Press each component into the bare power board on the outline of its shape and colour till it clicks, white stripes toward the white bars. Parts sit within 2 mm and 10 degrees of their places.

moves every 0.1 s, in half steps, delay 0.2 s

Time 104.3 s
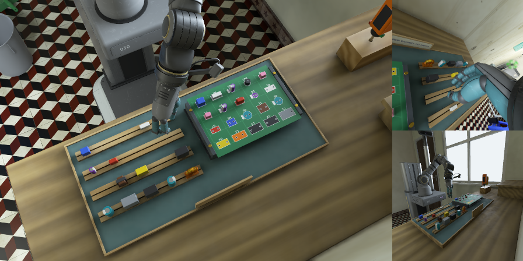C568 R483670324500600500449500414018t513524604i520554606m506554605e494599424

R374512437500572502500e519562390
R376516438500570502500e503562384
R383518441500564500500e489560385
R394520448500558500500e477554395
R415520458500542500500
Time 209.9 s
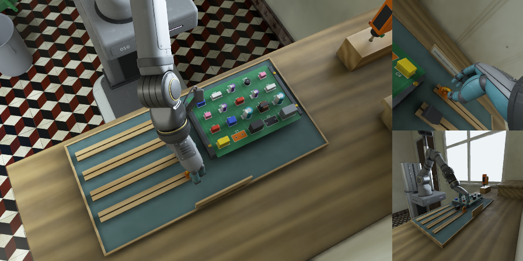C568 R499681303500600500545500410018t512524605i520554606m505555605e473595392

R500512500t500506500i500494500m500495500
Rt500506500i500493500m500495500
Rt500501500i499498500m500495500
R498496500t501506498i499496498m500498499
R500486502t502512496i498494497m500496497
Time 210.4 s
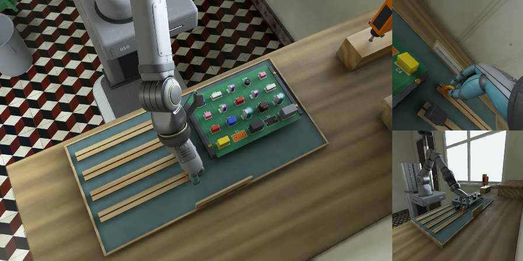C568 R499684303500600500544500410008t512528605i521548607m505549606e473596390

R510466510t502516494i498493497m500495497
R527448520m500494497
R551438539
R574436556t502513495i499492497m499494497
R590444570
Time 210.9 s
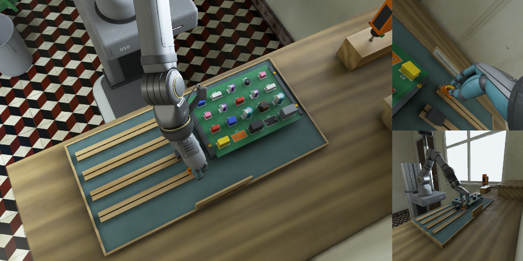C568 R502679305500600500544500410007t512530604i520548606m506549605e474594393

R596458577
R593482574
R584500566
R564520548
R543530531
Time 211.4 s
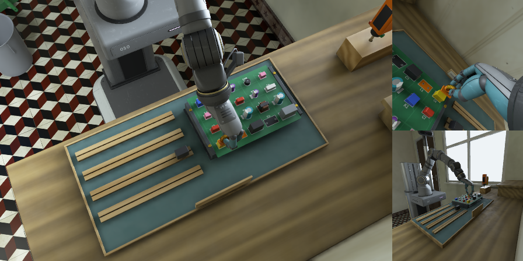C568 R520670319500600500544500410007t512529604i520548605m505549605e479591407

R519532516
R509526506
R502518502
R500512500
hold
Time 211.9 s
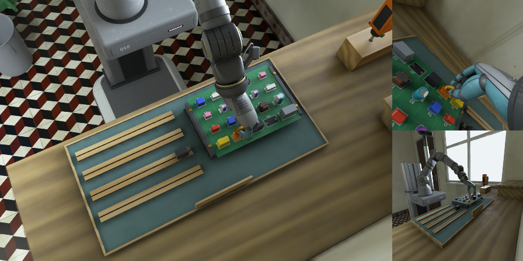C568 R527676325500600500544500410007t512529604i520548605m505549605e483592410

hold
hold
hold
R499500496500504498500
R499500494500508498500
R499502494
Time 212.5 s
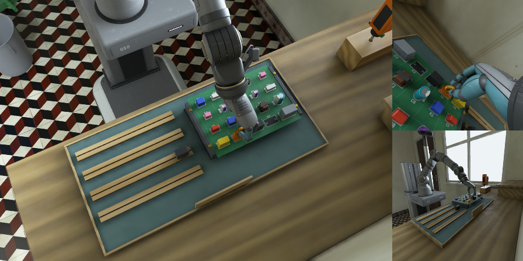C568 R527677325500600500544500410007t512529604i520548605m505549605e484593409

R500504498500504500500
R500508500
R500510500
R498510500
R498508500
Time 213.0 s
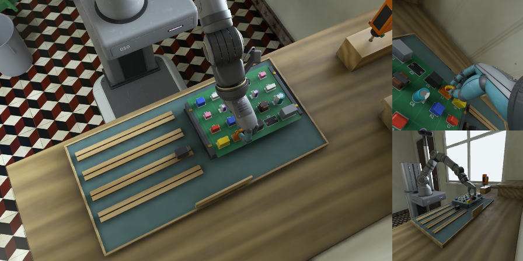C568 R528678324500600500541500409007t512529604i520548605m505549605e485594410

hold
hold
R498506498t502516494i498492497m500494497
R498512498t502522492i498489496m500491496
R498520500t502522491
